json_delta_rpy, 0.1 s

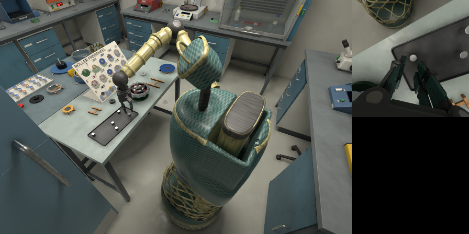R 540 64 53, 1 0 -100, 57 82 1, 28. Base. Camera -162 536 837, 38 -56 -74, -82 -57 2

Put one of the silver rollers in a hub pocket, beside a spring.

{"arm": {"position": {"x": -0.2, "y": 1.2, "z": -4.9}}}
